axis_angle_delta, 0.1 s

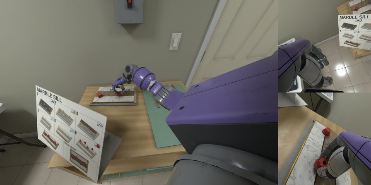R 597 -367 56, 0 0 -100, 83 56 0, 20, tips 15 29 125, 24 63 126, 6 64 125, -10 40 66. L 558 293 503, -37 21 -91, -79 44 42, 30, tips 15 -24 125, 23 -69 125, 6 -69 125, -10 -40 66. Base. Head -49 41. Camera 129 -63 534, 50 -56 -66, -75 -66 0

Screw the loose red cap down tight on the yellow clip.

right position: 0.0 0.0 -0.2; rotation: 0.00 0.00 -1.00 26.0; gripper: 0.5; thumb: 0.0 0.6 -0.2; index: 0.0 -0.2 -0.1; middle: 0.0 -0.2 -0.1; ring: 0.0 0.1 -0.1
left position: 0.0 0.0 0.0; gripper: 3.0; thumb: 0.0 0.0 0.0; middle: 0.0 0.0 0.1; ring: 0.0 0.0 0.0
base: 0.0 0.0 0.0
head: 0.2 0.0
